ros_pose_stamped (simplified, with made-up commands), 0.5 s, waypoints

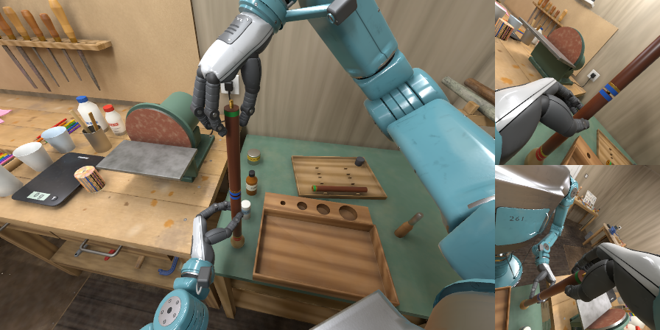R 393 -110 432, 0 2 -100, -21 98 2, 26, tips 15 26 124, 21 67 125, 4 68 125. L 395 -100 185, 34 -94 -8, -94 -34 0, 19, tips 14 -28 124, 20 -62 126, 4 -62 125. Base. Head -22 44. Camera 133 -31 600, 67 -27 -69, -38 -93 0
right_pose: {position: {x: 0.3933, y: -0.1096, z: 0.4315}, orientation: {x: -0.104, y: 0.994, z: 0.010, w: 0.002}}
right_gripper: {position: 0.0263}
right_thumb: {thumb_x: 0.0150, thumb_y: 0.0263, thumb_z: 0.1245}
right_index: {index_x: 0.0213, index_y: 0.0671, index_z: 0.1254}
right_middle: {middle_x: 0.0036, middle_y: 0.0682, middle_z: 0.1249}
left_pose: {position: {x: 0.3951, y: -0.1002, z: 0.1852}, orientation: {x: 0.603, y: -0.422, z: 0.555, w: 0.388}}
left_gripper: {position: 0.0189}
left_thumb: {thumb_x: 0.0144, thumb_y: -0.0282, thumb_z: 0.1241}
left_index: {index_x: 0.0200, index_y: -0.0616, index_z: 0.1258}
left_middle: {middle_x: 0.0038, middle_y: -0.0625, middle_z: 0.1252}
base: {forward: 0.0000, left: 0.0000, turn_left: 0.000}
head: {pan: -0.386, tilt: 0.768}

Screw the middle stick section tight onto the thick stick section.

right_pose: {position: {x: 0.3922, y: -0.1092, z: 0.4322}, orientation: {x: -0.096, y: 0.995, z: 0.008, w: 0.002}}
right_gripper: {position: 0.0179}
right_thumb: {thumb_x: 0.0150, thumb_y: 0.0260, thumb_z: 0.1246}
right_index: {index_x: 0.0213, index_y: 0.0578, index_z: 0.1255}
right_middle: {middle_x: 0.0037, middle_y: 0.0607, middle_z: 0.1259}
left_pose: {position: {x: 0.3956, y: -0.1001, z: 0.1823}, orientation: {x: 0.604, y: -0.423, z: 0.555, w: 0.385}}
left_gripper: {position: 0.0042}
left_thumb: {thumb_x: 0.0137, thumb_y: -0.0665, thumb_z: 0.1062}
left_index: {index_x: 0.0195, index_y: -0.0323, index_z: 0.1116}
left_middle: {middle_x: 0.0049, middle_y: -0.0494, middle_z: 0.1189}
base: {forward: 0.0000, left: 0.0002, turn_left: 0.000}
